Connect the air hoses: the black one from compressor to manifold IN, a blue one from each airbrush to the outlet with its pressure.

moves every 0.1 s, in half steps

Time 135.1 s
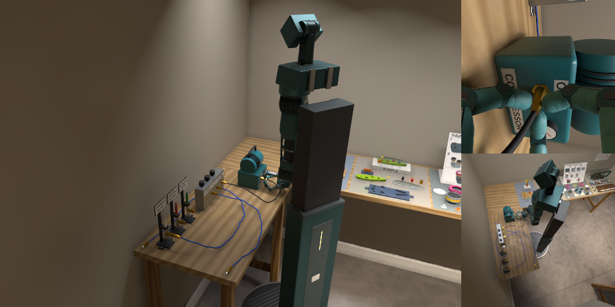C525 R553759714414521547510417556020t500481637i515509635m484509636e574710643

Rt500489500i509505503
Rm497502500
Rt500497498i500500499
Rt500499499i499500500
R500498500t500501500
R499490496t500502500
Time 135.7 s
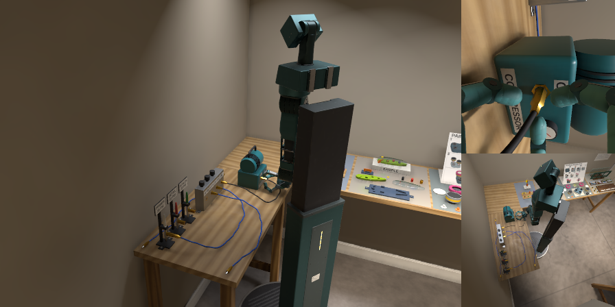C525 R553759714414522547510417556033t500473636i520512637m479512636e574710643

R497478491t500502500
R496460482t500502500
R495444480502500499500t500502501
R501434496510494486500
R506434517519486470500t500501500
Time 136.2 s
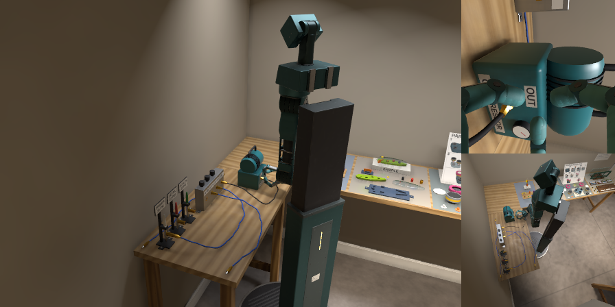C525 R553747711415524546505416553031t500476637i520512637m479512636e571710637

R508452535526480459500t500501500
R511472549529476456500
R515484554531474455500
R515492556531472455500
R516496554534470457500
